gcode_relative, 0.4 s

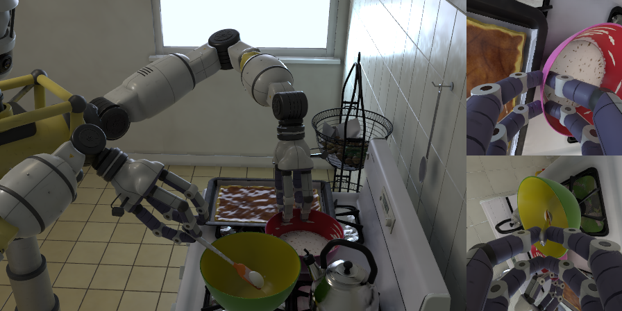R 615 287 249, 62 50 -60, -60 -20 -78, 2, tips 29 -14 234, 29 14 233, -29 9 233, -29 -9 233. L 603 663 105, 29 -17 -94, 81 -49 33, 0, tips 29 10 234, 29 -11 234, -29 -11 233, -29 13 234. Camera 1507 -308 1038, -68 55 -48, 63 77 -1

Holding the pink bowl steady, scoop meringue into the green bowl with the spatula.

T1 G91 G1 X23.3 Y24.4 Z24.7 A-9.0 B9.2 C-0.5 S0.0
T2 G91 G1 X-0.1 Y0.1 Z0.0
